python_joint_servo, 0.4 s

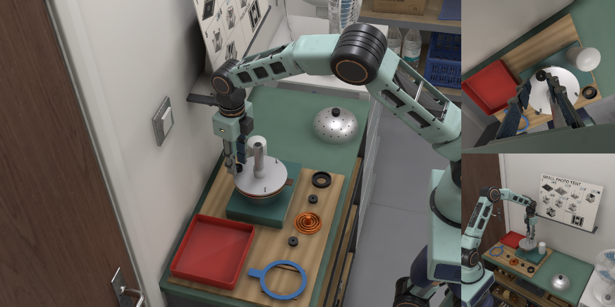R joints -3 41 -21 85 16 56 -1, 586 -105 1020, 1 0 -100, -36 -93 0, 36. Torso joints 436. Base. Camera 257 1007 2188, 21 -68 -70, -97 -22 -8
arm.servo_j([-0.057, 0.711, -0.365, 1.488, 0.287, 0.981, -0.019])
arm.gripper.move(0.036)
torso.move(0.436)
base.move(0.000, 0.000, 0.000)

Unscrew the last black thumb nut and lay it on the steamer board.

arm.servo_j([-0.039, 0.717, -0.365, 1.479, 0.288, 0.979, -0.035])
